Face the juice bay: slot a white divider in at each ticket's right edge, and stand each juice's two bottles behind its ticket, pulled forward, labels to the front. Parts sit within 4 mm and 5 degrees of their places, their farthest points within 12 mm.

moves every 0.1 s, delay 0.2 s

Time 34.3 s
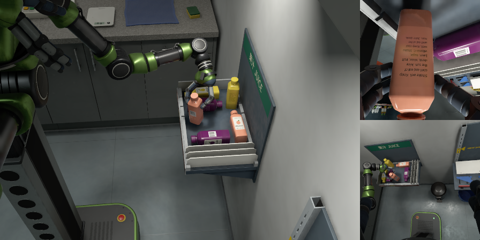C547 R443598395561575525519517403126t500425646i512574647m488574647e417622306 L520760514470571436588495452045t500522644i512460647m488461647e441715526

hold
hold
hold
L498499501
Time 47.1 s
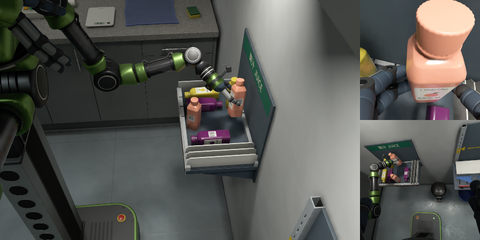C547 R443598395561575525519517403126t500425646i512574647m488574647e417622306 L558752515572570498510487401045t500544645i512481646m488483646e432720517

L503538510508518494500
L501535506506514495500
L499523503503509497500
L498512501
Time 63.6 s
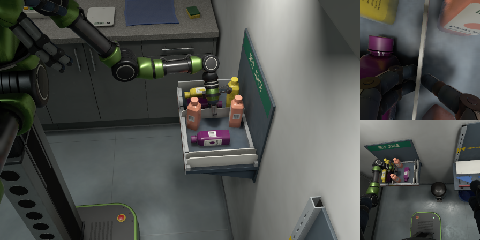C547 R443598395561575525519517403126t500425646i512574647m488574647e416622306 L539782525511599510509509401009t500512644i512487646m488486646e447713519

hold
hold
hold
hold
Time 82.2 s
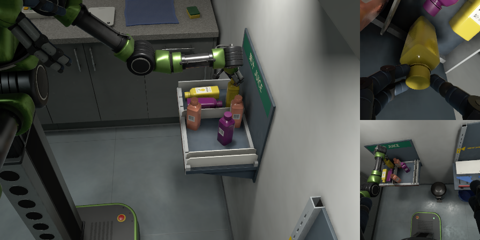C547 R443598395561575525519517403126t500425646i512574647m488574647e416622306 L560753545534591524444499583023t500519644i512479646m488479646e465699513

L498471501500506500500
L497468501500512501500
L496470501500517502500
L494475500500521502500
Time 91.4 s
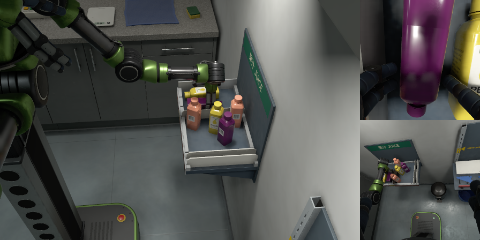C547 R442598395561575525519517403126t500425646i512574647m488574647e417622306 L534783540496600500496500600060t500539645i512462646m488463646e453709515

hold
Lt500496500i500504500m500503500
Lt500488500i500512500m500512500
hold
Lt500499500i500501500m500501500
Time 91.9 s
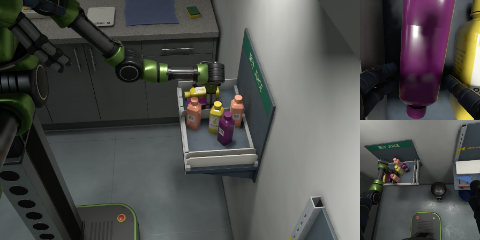C547 R443598395561575525519517403126t500425646i512574647m488574647e417622306 L534783540496600500496500600049t500534646i512467647m488468647e453709515

Lt500491498i500505499m500506499
Lt500480494i500513497m500513497
Lt500473491i500519495m500520495
Lm500520494
Lt500474491i500522494m500524493
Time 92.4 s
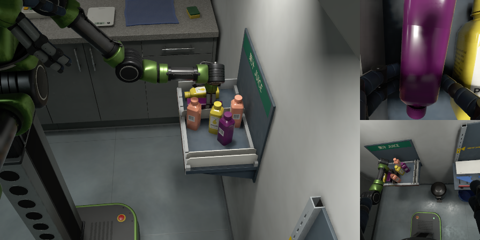C547 R443598395561575525519517403126t500425646i512574647m488574647e417622306 L534783540496600500496500600046t500531645i512468647m488468647e453709515

Lt500475492
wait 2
L498491501
L498482501500500499500
L497467500501500493500
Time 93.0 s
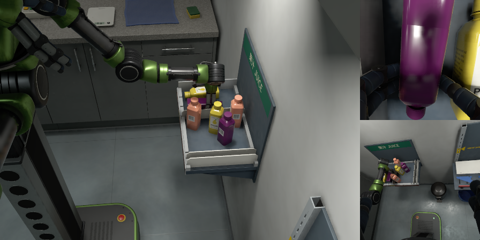C547 R443598395561575525519517403126t500425646i512574647m488574647e416622306 L534782540497600500496500600044t500530644i512469646m488469646e452709514

L495453499502499487500
L490441497503499481500
L484434495503498478500
L478434492503498477500
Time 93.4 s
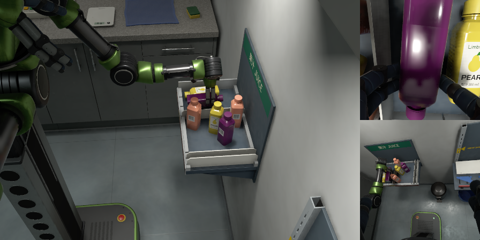C547 R443598395561575525519517403126t500425646i512574647m488574647e416622306 L534770540509600502495499600044t500530644i512469646m488469646e443715513

L474436489503498476500
L469441485503498476500
L465446481503498476500
L461452475503499476500
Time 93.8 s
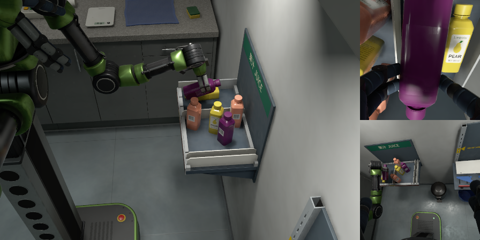C547 R442598395561575525519517403126t500425646i512574647m488574647e417622306 L526749536535593506492497600044t500530644i512469646m488469646e426722511

L459459469503499476500
L460468462502498476500
L463478456502498476500
L470490449502497476500
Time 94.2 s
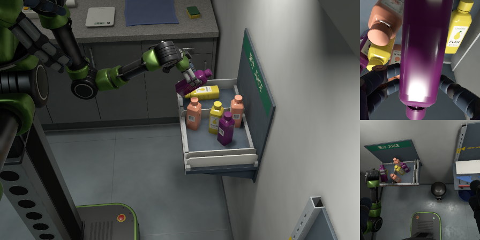C547 R443598395561575525519517403126t500425646i512574647m488574647e417622306 L514735526559580510489495599044t500530644i512469646m488469646e404726509

L477500444502497476500
L488510441502496476500
L499517441503496476500
L514522447503495476500
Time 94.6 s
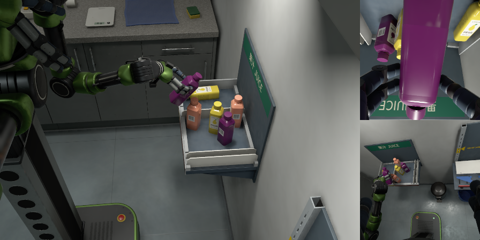C547 R442598395561575525519517403126t500425646i512574647m488574647e418622306 L507733508578560515484496599044t500530644i512469646m488469646e389726513

L525526455503495477500
L531531467503494477500
L531538478504494477500
L525545488504494477500
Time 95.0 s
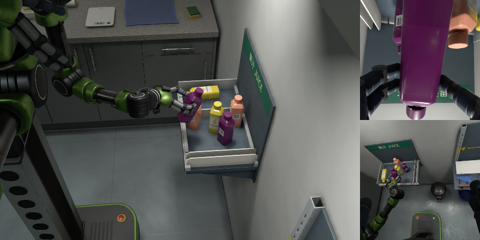C547 R443598395561575525519517403126t500425646i512574647m488574647e417622306 L515742492591533524475497597044t500530644i512469646m488469646e396726511

L518550494504495478500
L510548498503496481500
L504542500502497485500
L500527500501498491500
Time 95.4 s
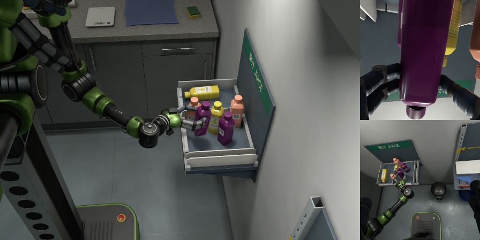C547 R443598395561575525519517403126t500425646i512574647m488574647e417622306 L522758489595509531469499595044t500530644i512469646m488469646e406726504

L499513501
hold
hold
hold
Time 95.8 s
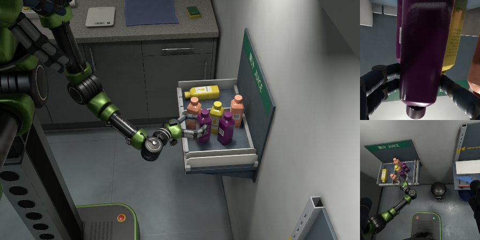C547 R443598395561575525519517403126t500425646i512574647m488574647e417622306 L522763489595504532468500595044t500530644i512469646m488469646e411725500

L499505502500499500500
L500511503499498499500
L500514503
L500512502
L499508501
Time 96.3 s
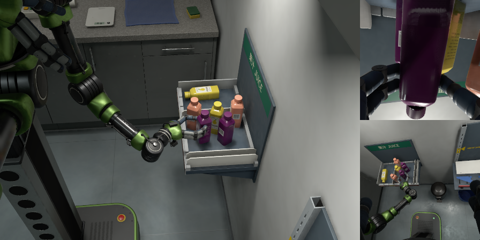C547 R442598395561575525519517403126t500425646i512574647m488574647e417622306 L522766490594503533467501594044t500530644i512469646m488469646e413725499

L499506501
L498504501
hold
hold
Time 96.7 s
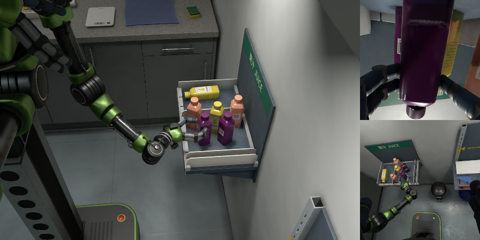C547 R442598395561575525519517403126t500425646i512574647m488574647e417622306 L522769490594503534466501594044t500530644i512469646m488469646e414725498

hold
Lt500496499i500497500m500498500
Lt500524500i500481501m500481501
Lt500527500
Lt500527500i500481500m500481500
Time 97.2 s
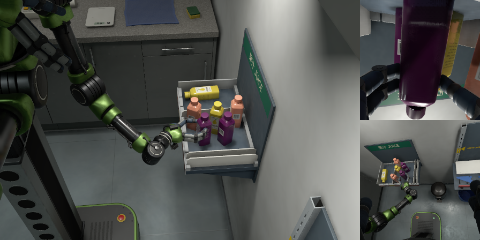C547 R443598395561575525519517403126t500425646i512574647m488574647e417622306 L522769490594503534466501594047t500531644i512467647m488467647e414724498

L499500502t500509500i500491499m500491499
Lt500497500i500499499m500499499
Lt500488500i500504499m500504499
Li500504500
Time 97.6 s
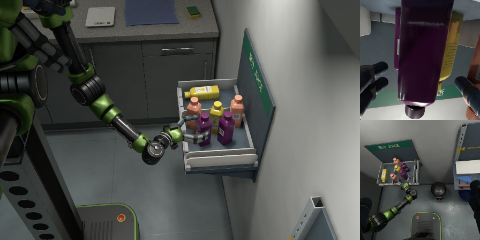C547 R442598395561575525519517403126t500425646i512574647m488574647e417622306 L522769490594503534466501594091t500556645i512448647m488448647e414724498

Lt500496500
hold
Lt500503500
Lt500502501
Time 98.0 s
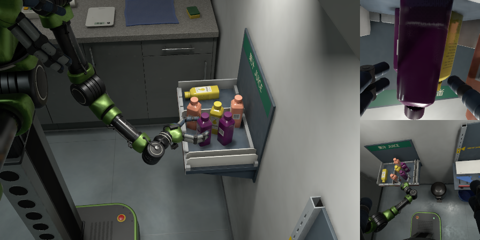C547 R442598395561575525519517403126t500425646i512574647m488574647e417622306 L522769490594503534466501594080t500549646i512452647m488452646e414724498

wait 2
L484494496t500490500i500508500m500509501
L471488491500500501500t500489500i500512500m500513501
L464485490501503505500t500489500i500512500m500512500
L469484492503507509500t500489500i500512500m500512500
L479483499505511513500t500495499i500503499m500503499
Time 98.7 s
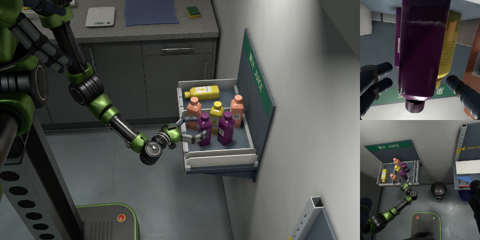C547 R443598395561575525519517403126t500425646i512574647m488574647e417622306 L517767488594504534466501594063t500540646i512460647m488460647e408726501

L488482503506513516500t500487497i500509498m500509498
L497480508506514518500t500498500i500502500m500502500
L502478510506515519500t500489498i500509499m500509499
L504477510506515519500t500503501i500500501m500500501
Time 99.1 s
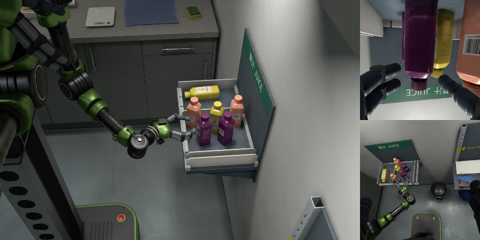C547 R442598395561575525519517403126t500425646i512574647m488574647e417622306 L510762487596518523478492597043t500529644i512469646m488469646e397726511

L505477508506515519500
L504478506505515519500
L505479504504515519500
L505481503504515519500
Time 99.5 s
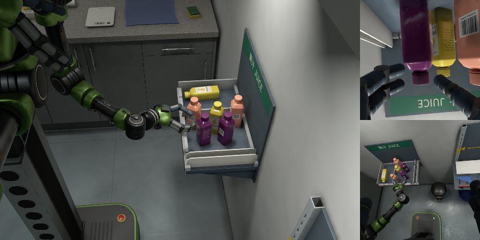C547 R442598395561575525519517403126t500425646i512574647m488574647e417622306 L512755489592538508498483598042t500530645i512471646m488471646e389726515

L507482502503515519500
L508483502503515519500
L510485503503515519500
L512487503503516519500
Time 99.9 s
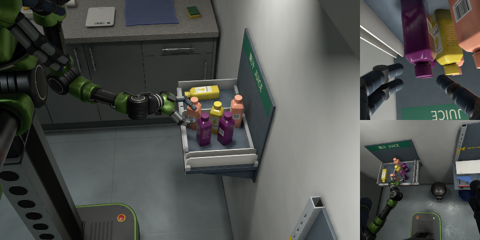C547 R442598395561575525519517403126t500425646i512574647m488574647e417622306 L514750490581558495519481596044t500531645i512470647m488470647e389726514

L515488504502516519500
L517490504502516519500
L518492504502516519500
L518495504502516519500
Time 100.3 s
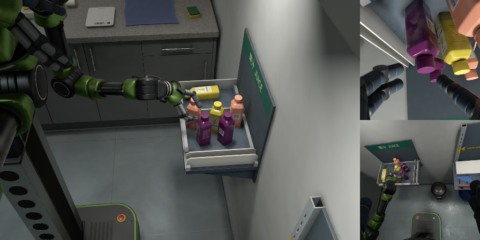C547 R442598395561575525519517403126t500425646i512574647m488574647e417622306 L519746490562576483542486590044t500531645i512470647m488470647e397726510

L517498504501516519500
L513503504501515517500
L508505503501512514500
L503505502500508509500
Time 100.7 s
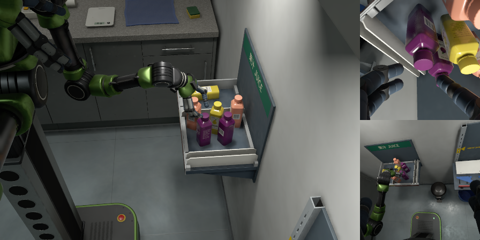C547 R443598395561575525519517403126t500425646i512574647m488574647e417622306 L524745491543587475558494581044t500531645i512470647m488470647e411726507

hold
hold
hold
hold
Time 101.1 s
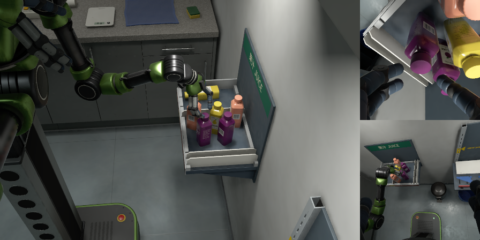C547 R443598395561575525519517403126t500425646i512574647m488574647e417622306 L525747491532591472565500576044t500531645i512470647m488470647e415725506

hold
hold
hold
L500500501
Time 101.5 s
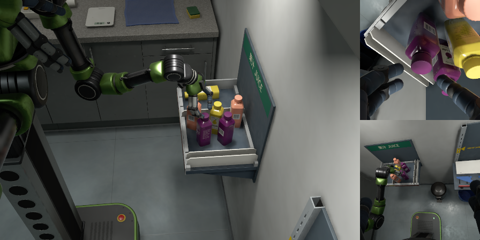C547 R442598395561575525519517403126t500425646i512574647m488574647e417622306 L525747491532591472565500576044t500531645i512470647m488470647e416725506

hold
hold
hold
hold
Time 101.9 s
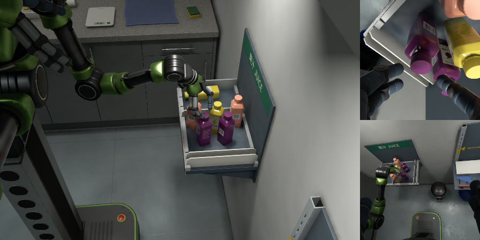C547 R442598395561575525519517403126t500425646i512574647m488574647e417622306 L526747491532591472565500576044t500531645i512470647m488470647e416725506

L499508502501500500500
L499516503
L499520503
L499516502
L498510501
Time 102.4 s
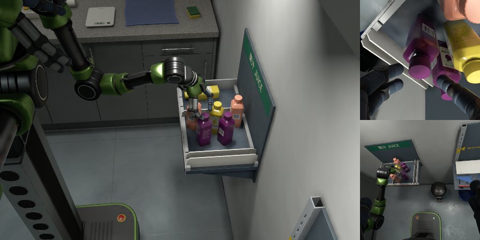C547 R443598395561575525519517403126t500425646i512574647m488574647e417622306 L526751491532591473565500576044t500531645i512470647m488470647e415725507

hold
hold
L499500501
hold
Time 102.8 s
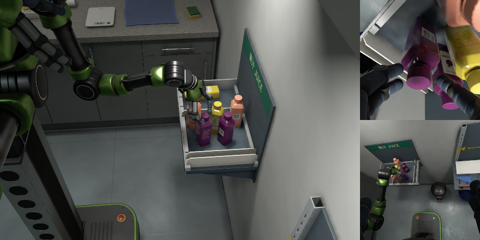C547 R442598395561575525519517403126t500425646i512574647m488574647e417622306 L526754491532591473565500576044t500531645i512470647m488470647e414725507

hold
Lt500492500i500508500m500508500
Lt500488500i500512500m500512500
Lt500488500i500512500m500512500
Lt500498500i500502500m500502500
Lt500494498i500505498m500505498
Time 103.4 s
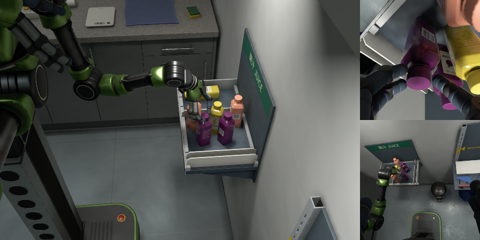C547 R442598395561575525519517403126t500425646i512574647m488574647e417622306 L526754491532591473565500576026t500522645i512478647m488479647e414725507

Lt500487494i500511496m500511496
Lt500482493i500514495m500515495
Lm500514495
Lt500483494i500515495m500515495
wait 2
